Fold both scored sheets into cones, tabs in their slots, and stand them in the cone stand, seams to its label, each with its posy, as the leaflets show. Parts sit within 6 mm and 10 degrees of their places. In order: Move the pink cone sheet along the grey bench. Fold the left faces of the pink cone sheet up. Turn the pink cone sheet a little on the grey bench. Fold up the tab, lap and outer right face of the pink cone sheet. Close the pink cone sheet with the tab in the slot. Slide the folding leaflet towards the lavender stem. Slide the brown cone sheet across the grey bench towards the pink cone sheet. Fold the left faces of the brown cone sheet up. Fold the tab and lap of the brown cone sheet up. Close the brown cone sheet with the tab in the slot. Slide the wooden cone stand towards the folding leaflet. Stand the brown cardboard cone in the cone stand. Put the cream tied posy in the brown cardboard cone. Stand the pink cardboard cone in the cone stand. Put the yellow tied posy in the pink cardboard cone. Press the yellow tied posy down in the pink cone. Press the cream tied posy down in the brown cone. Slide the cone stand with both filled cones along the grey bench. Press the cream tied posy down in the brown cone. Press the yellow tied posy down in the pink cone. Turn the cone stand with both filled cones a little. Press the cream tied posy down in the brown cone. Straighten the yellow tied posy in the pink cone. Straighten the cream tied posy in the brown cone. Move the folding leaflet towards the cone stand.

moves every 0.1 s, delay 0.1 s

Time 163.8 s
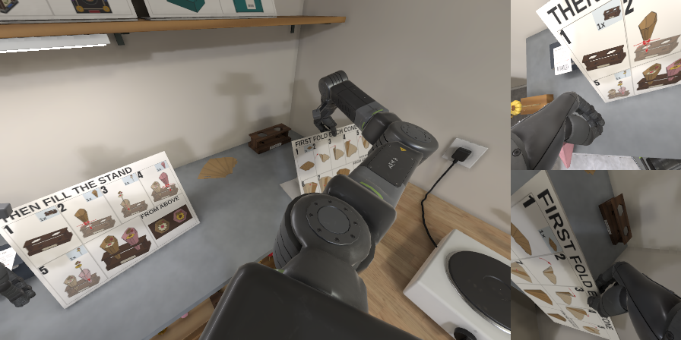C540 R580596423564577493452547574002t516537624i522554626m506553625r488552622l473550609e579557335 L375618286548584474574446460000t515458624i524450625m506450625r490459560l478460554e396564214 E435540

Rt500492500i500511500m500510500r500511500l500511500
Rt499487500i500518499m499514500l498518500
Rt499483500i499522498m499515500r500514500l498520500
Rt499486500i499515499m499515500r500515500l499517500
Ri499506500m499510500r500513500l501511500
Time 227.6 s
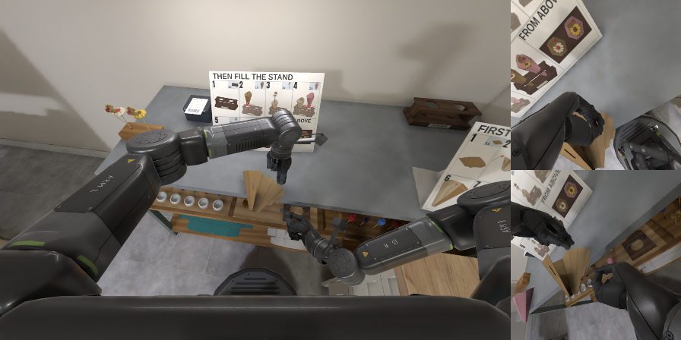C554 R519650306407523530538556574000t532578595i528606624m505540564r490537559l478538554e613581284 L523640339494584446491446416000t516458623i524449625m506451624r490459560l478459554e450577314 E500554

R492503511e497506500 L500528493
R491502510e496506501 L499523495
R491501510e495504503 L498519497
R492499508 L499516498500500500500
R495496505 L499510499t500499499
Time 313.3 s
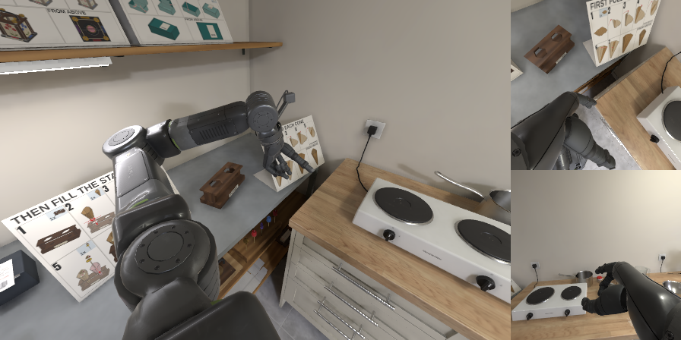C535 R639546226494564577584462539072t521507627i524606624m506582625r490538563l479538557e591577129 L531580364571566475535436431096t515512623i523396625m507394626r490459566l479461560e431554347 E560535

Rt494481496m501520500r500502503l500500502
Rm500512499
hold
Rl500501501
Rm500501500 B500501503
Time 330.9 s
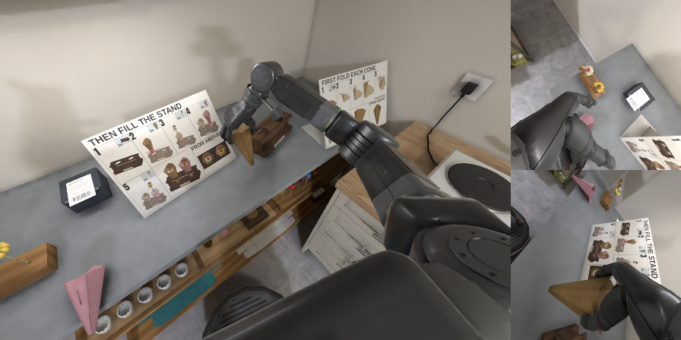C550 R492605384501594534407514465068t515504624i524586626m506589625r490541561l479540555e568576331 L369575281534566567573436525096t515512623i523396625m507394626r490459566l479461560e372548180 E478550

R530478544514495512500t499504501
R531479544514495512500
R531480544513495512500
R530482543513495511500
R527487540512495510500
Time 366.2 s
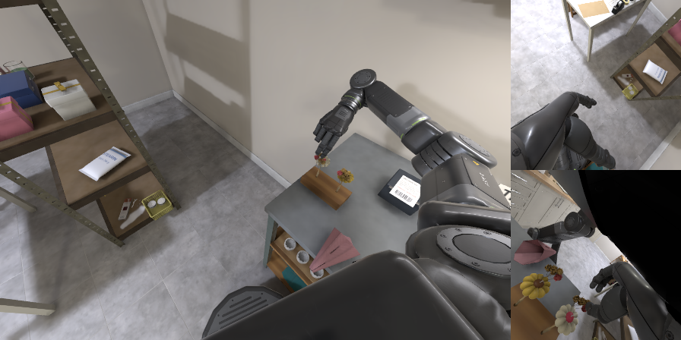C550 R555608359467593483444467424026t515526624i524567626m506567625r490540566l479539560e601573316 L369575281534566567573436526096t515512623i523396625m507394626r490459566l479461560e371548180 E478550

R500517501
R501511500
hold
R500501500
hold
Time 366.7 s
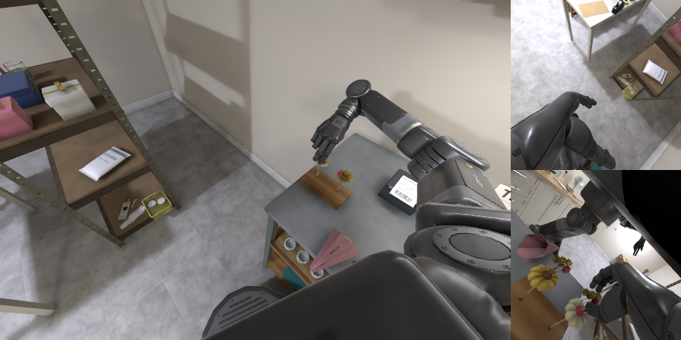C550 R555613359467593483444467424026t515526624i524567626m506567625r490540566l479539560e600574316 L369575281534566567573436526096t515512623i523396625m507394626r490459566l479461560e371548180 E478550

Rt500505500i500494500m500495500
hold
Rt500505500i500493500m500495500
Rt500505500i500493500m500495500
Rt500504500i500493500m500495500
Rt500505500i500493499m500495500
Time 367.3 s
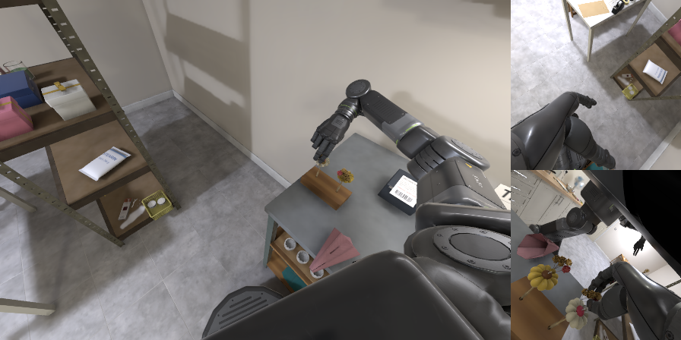C550 R555613359467593483444467424010t515533625i524557626m506559625r490540566l479539560e600574316 L369575281534566567573436526096t515512623i523396625m507394626r490459566l479461560e371548180 E478550

Rt499500500i500498499m500495500
Rm500495500
Rt500503499i499498499m500499499
Rt500507498i499496499m500499498r500500498l500500499
Rr500500497l500500498
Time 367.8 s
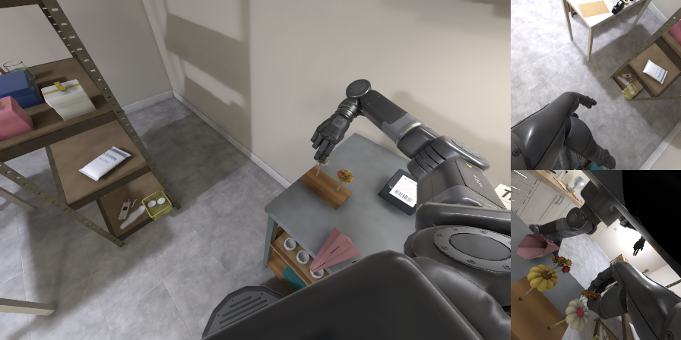C550 R555613359467593483444467424006t515534625i524555625m506556625r490540566l479539559e600574316 L369575281534566567573436526096t515512623i523396625m507394626r490459566l479461560e371548180 E478550

Rl500500497
Rr500500497
Rm500498500l500501498
hold
Rr500501499l500501499
R500496500
R500492500
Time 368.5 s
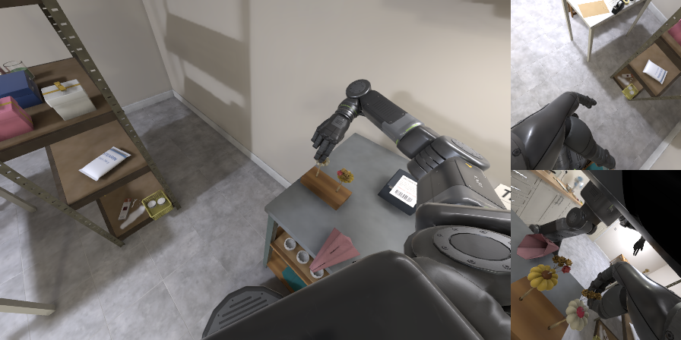C550 R555613359467593483444467424005t515535624i524554626m507555625r490541561l478540555e600574316 L369575281534566567573436526096t515512623i523396625m507394626r490459566l479461560e371548180 E478550

R500483500
R500476499
R500472500
R500475500e503489501
R500482500
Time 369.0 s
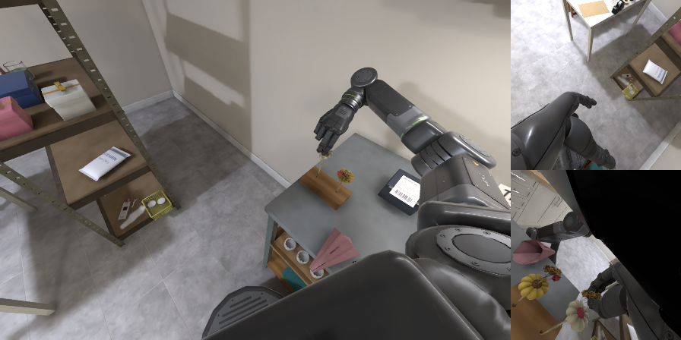C550 R555602359467593484444467424004t515535624i524554625m507555625r490541561l478540555e601571316 L369575281534566567573436526096t515512623i523396625m507394626r490459566l479461560e371548180 E478550

hold
hold
hold
hold
hold
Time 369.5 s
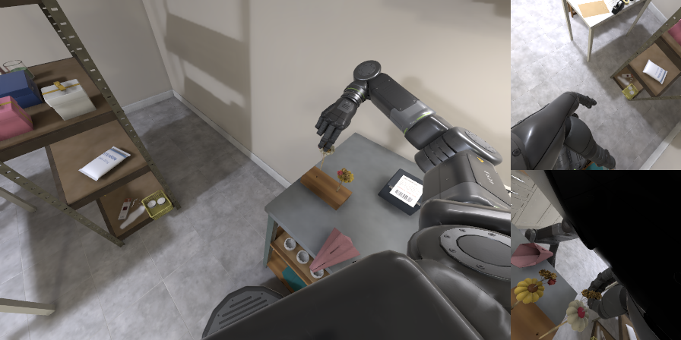C550 R555600359467593483444467424005t515535624i524554626m507555625r490541561l478540555e601569316 L369575281534566567573436526096t515512623i523396625m507394626r490459566l479461560e371548180 E478550

hold
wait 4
Ri499496499r499500499
hold
hold
hold
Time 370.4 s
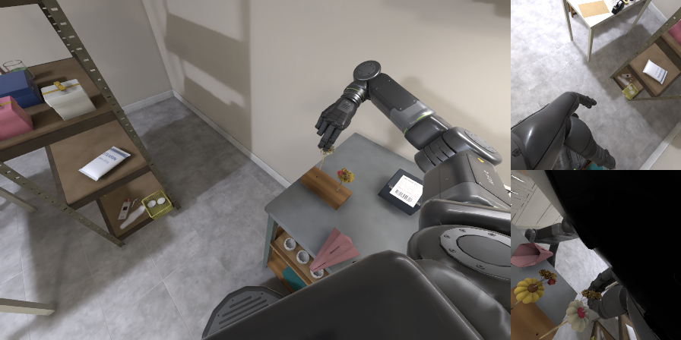C550 R555600359467593483444467424005t515535624i524554626m507555625r490541561l478540555e601569316 L369575281534566567573436526096t515512623i523396625m507394626r490459566l479461560e371548180 E478550

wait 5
Rt502505499
hold
hold
hold
hold
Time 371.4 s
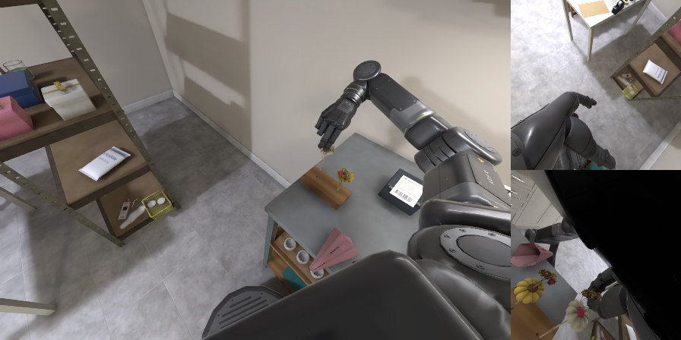C550 R555600359467593483444467424005t515535624i524554626m507555625r490541561l478540555e601569316 L369575281534566567573436526096t515512623i523396625m507394626r490459566l479461560e371548180 E478550

hold
hold
hold
hold
hold
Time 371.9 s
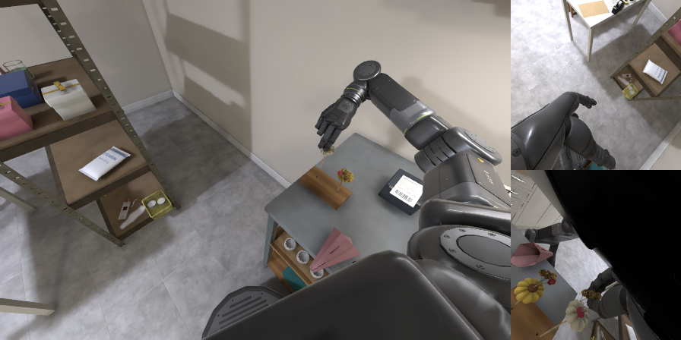C550 R555600359467593483444467424005t516535625i524554626m507555625r490541561l478540555e601569316 L369575281534566567573436526096t515512623i523396625m507394626r490459566l479461560e371548180 E478550

hold
hold
hold
hold
hold
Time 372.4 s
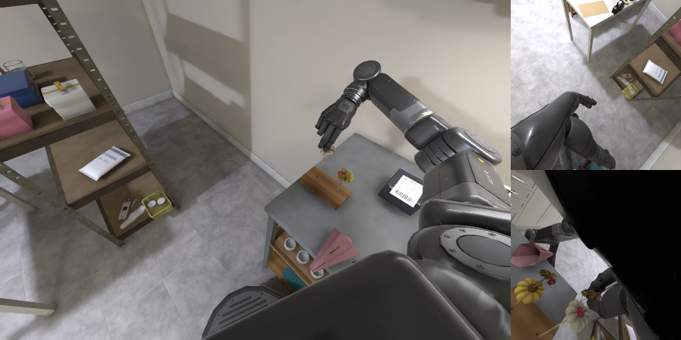C550 R555600359467593483444467424005t516535625i524554626m507555625r490541561l478540555e601569316 L369575281534566567573436526096t515512623i523396625m507394626r490459566l479461560e371548180 E478550

hold
Rt500505499
hold
hold
hold
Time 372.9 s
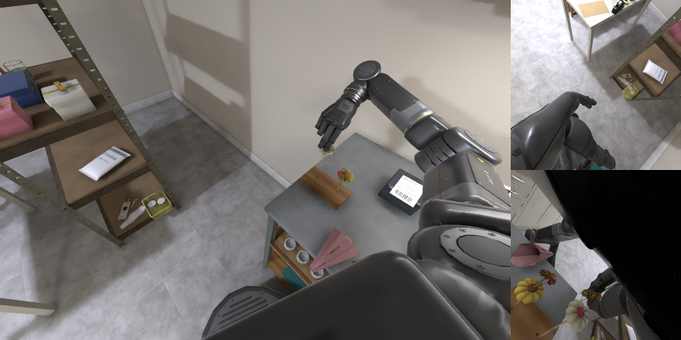C550 R555600359467593483444467424005t515535625i524554626m507555625r490541561l478540555e601569316 L369575281534566567573436526096t515512623i523396625m507394626r490459566l479461560e371548180 E478550

hold
hold
hold
hold
hold
hold
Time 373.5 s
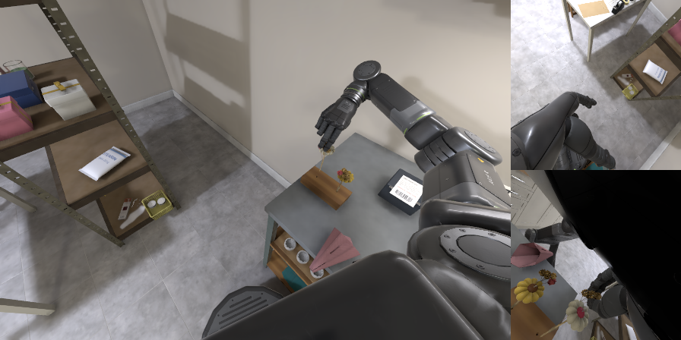C550 R555600359467593483444467424005t515535625i524554626m507555625r490541561l478540555e601569316 L369575281534566567573436526096t515512623i523396625m507394626r490459566l479461560e371548180 E478550

R500497501500504500500
R499495501500508500500
R498494502500511500500
R498494503500513500500
R498492503500515500500
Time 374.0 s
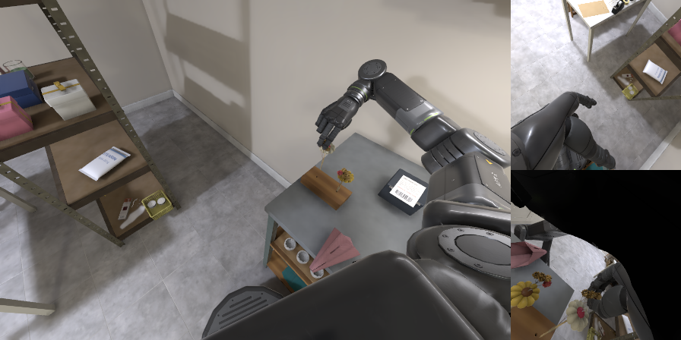C550 R554598360465593488434467433005t515535625i524554626m507555625r490541561l478540555e605568313 L369575281534566567573436526096t515512623i523396625m507394626r490459566l479461560e371548180 E478550

R497490504500517500500
R497489504500518500500
R497488504501518501500
R497486503501518501500
R497484503500518500500
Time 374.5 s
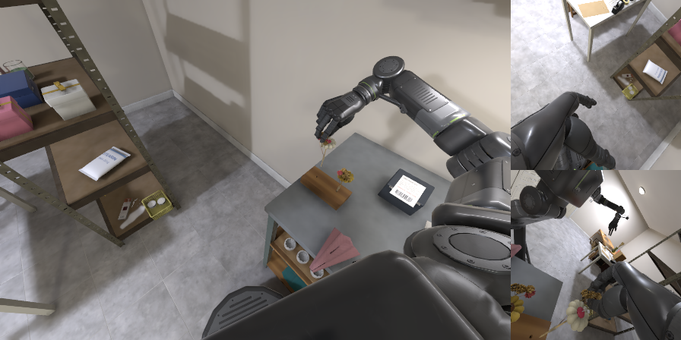C550 R552593363463593500417467456005t515534625i524554626m507555625r490541561l478540555e613565306 L369575281534566567573436526096t515512623i523396625m507394626r490459566l479461560e371548180 E478550

R497481503500518500500
R496480502500518500500
R495478502500518501500
R495477502500518501500
R496477502500517500500
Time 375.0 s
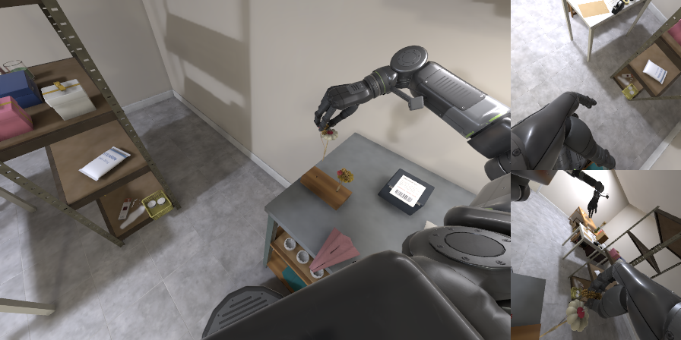C550 R550583364465593511407467484005t515534625i524554626m507555625r490541561l478540555e619557298 L369575281534566567573436526096t515512623i523396625m507394626r490459566l479461560e371548180 E478550

R497477501500517500500
R497477502501518500500
R497476502501518500500
R497477501500517501500
R497477501500517501500
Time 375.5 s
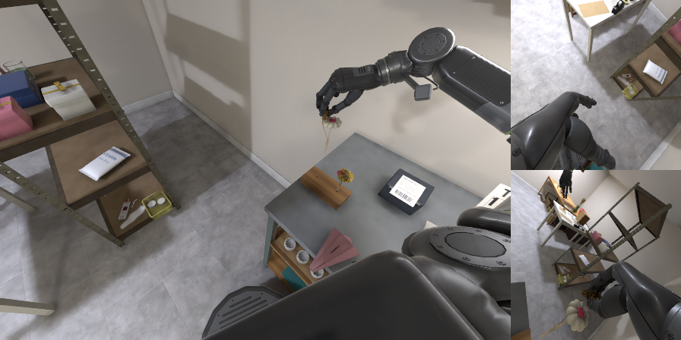C550 R549571365470593521407467513005t515534625i524554626m507555625r490541561l478540555e624550290 L369575281534566567573436526096t515512623i523396625m507394626r490459566l479461560e371548180 E478550

R498480502500516500500
R498482502500514500500
R498486502500511500500
R499490501501508500500
R500494501
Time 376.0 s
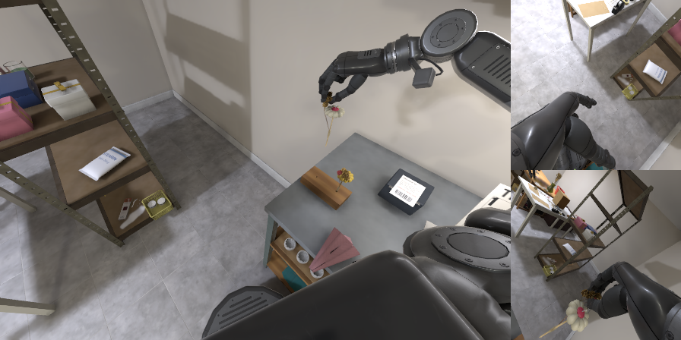C550 R549563366475593527412467534005t515534625i524554626m507555625r490541561l478540555e625546287 L369575281534566567573436526096t515512623i523396625m507394626r490459566l479461560e371548181 E478550

R500497501
hold
hold
hold
hold
R499501501499500500500
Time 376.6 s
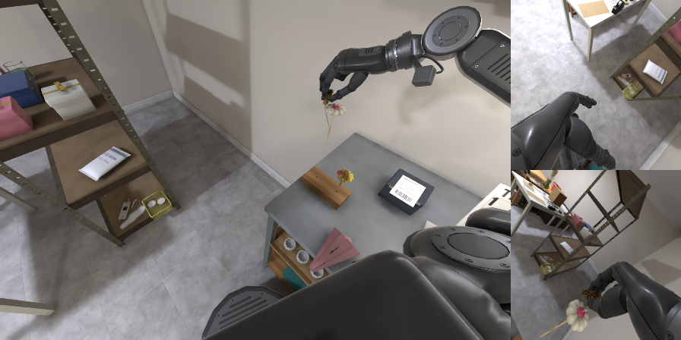C550 R549562366476593528412467535005t515534625i524554626m507555625r490541561l478540555e625546287 L369575281534566567573436525096t515512623i523396625m507394626r490459566l479461560e371548180 E478550

hold
hold
hold
hold
B498499496
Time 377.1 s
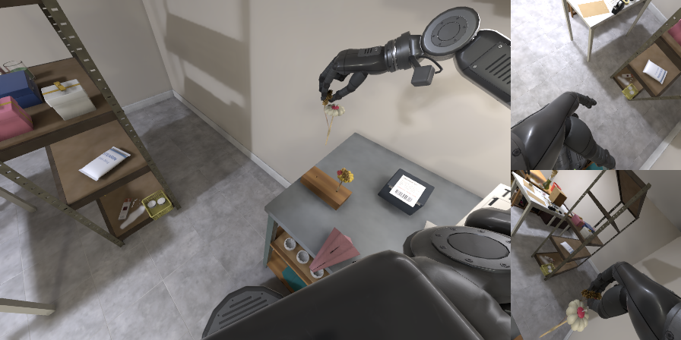C550 R548563366476593527412467535005t515534625i524554626m507555625r490541561l478540555e625546287 L369575281534566567573436526096t515512623i523396625m507394626r490459566l479461560e371548180 E478550

B494496487
B488492474
B482489462
B476487451
B471484442
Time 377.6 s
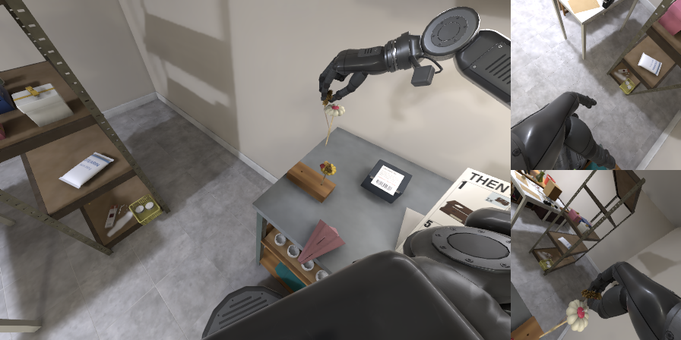C550 R549563366476593527412467535005t515534625i524554626m507555625r490541561l478540555e626546286 L369575281535566567573436526096t515512623i523396625m507394626r490459566l479461560e372548179 E478550

B468482435
B465481429
B464481426
B463480424
B463480423
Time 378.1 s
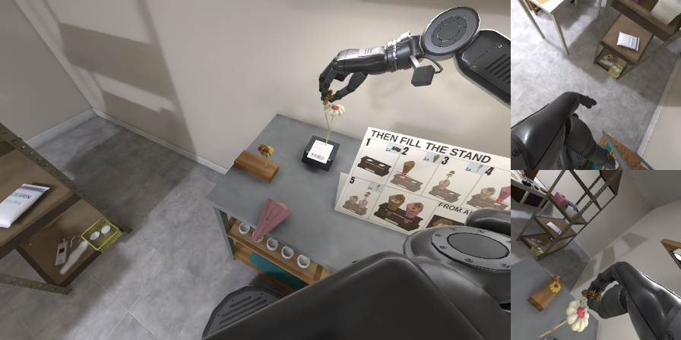C550 R548563366476593527412467535005t515534625i524554626m507555625r490541561l478540555e625546287 L369575281534566567573436526096t515512623i523396625m507394626r490459566l479461560e371548180 E478550

B464481426
B467482433
B470483438
B475486448
B479488457
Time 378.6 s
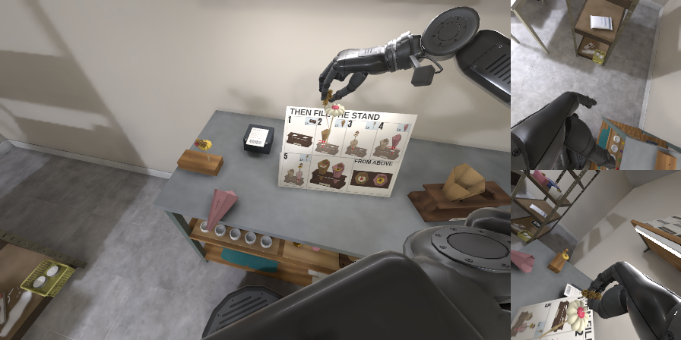C550 R548563367475593527412466535005t515534625i524554626m507555625r490541561l478540555e624546288 L369574282534566567573437525096t515512623i523396625m507394626r490459566l479461560e370548181 E478550

B484491467
B490495480
B496498491
hold
hold
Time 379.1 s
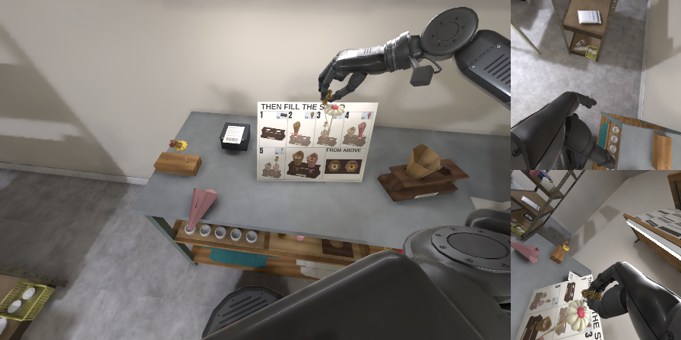C550 R548563367475593527412467535005t515534625i524554626m507555625r490541561l478540555e624547288 L369574282534566567573437526096t515512623i523396625m507394626r490459566l479461560e370548181 E478550

hold
hold
hold
E494499
E472495
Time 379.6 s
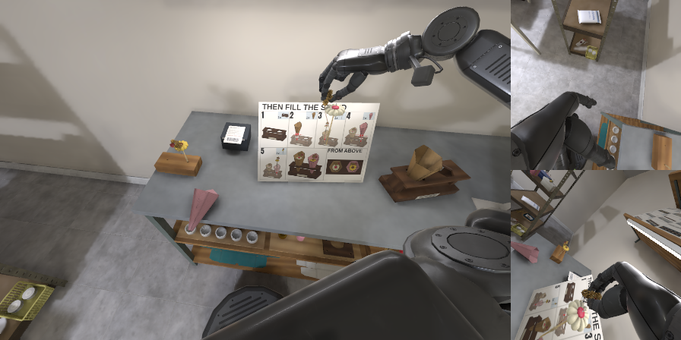C550 R548563367476593527412467534005t515534625i524554626m507555625r490541561l478540555e625546288 L369574281534566567573436526096t515512623i523396625m507394626r490459566l479461560e371548180 E478550

E440489
E407484
E384480
E377479
E385480
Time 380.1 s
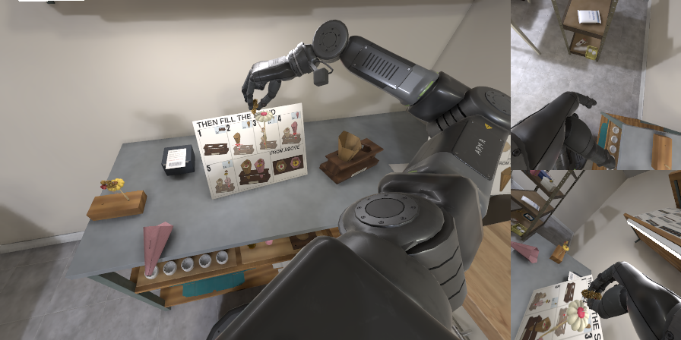C545 R480564373466593513406467490005t515534625i524554626m507555625r490541561l478540555e585548338 L360576214500566575553436556096t515512623i523396625m507394626r490459566l479461560e409550126 E451545

E409484
E444490
hold
hold
hold
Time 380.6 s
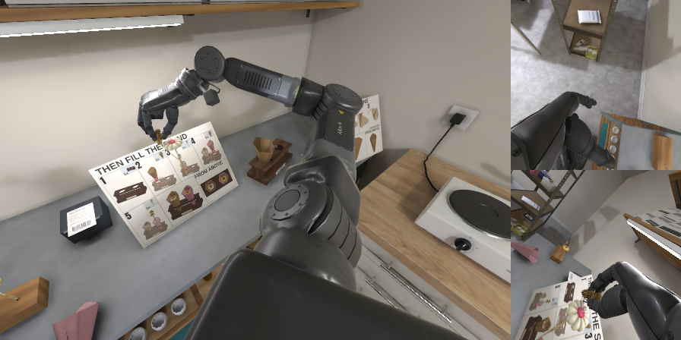C542 R436566359463593502414467461005t515534625i524554626m507555625r490541561l478540555e547549358 L372577171476566571532436570096t515512623i523396625m507394626r490459566l479461560e446551102 E432542

hold
hold
hold
hold
hold
hold
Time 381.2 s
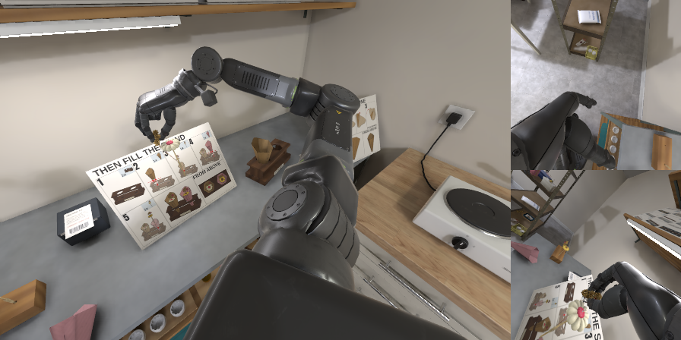C542 R436566359463593501414467461005t515534625i524554626m507555625r490541561l478540555e546549359 L372577170476566571532436570096t515512623i523396625m507394626r490459566l479461560e446551102 E432542

hold
R507499505500504501500
R517499511500509501500
R528498516500511501500
R535498520500511501500
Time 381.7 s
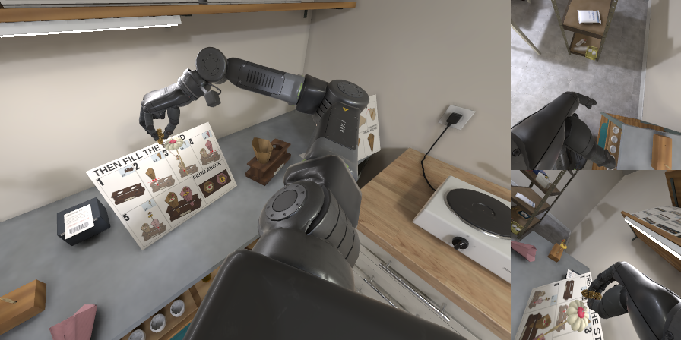C542 R441566361463593504412466468005t515534625i524554626m507555625r490541561l478540555e555542354 L372577170476566571532436570096t515512623i523396625m507394626r490459566l479461560e447551102 E432542

R539498523500511502500
R540498525500512502500
R540498526501512501500
R540499526501511500500
R540498526500511501500
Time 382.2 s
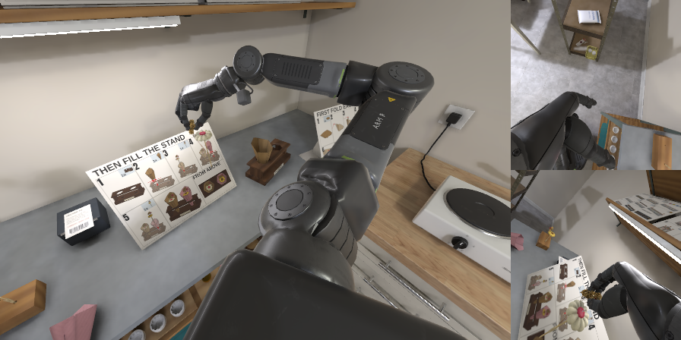C542 R460565374462591513408464486005t515534625i524554626m507555625r490541561l478540555e571534340 L372577170476566571532436570096t515512623i523396625m507394626r490459566l479461560e446551102 E432542

R540498526500511501500
R539498527500511501500
R538498530500511501500
R536498531500511501500
R534498534501512500500e508499489
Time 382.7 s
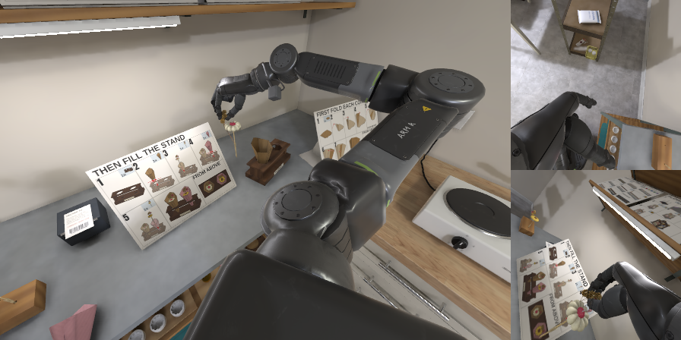C542 R481564388462590520408461504005t515534625i524554626m507555625r490541561l478540555e580535330 L372577171476566571532436570096t515512623i523396625m507394626r490459566l479461560e446551102 E432542

R530498537501512500500e504498494
R527498539501511501500e501501499
R524498541500511501500e498501503
R522499542500511501500e495501507
R521500542501512501500
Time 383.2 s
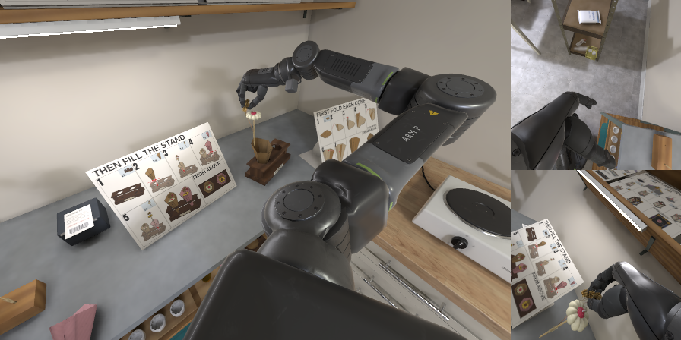C542 R497563407466590528411459522005t515534625i524554626m507555625r490541561l478540555e580536330 L372577171476566571532436570096t515512623i523396625m507394626r490459566l479461560e446551102 E432542

R519504539501511501500
R514511531501508501500
R509517521500505500500
R503518510
R500515503
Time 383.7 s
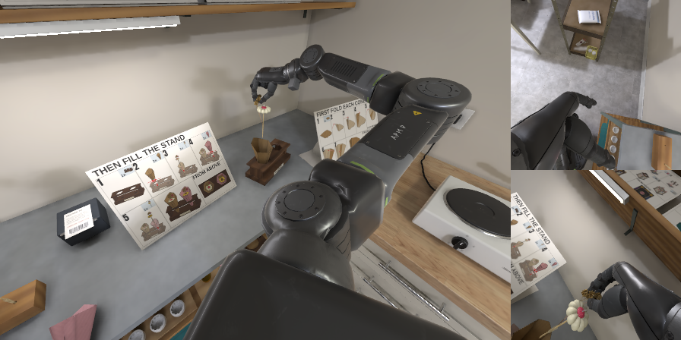C542 R505568423468589533416458534005t515534625i524554626m507555625r490541561l478540555e578539334 L372577171476566571532436570096t515512623i523396625m507394626r490459566l479461560e446551102 E432542

R499508499501500500500
hold
R499499499
hold
hold
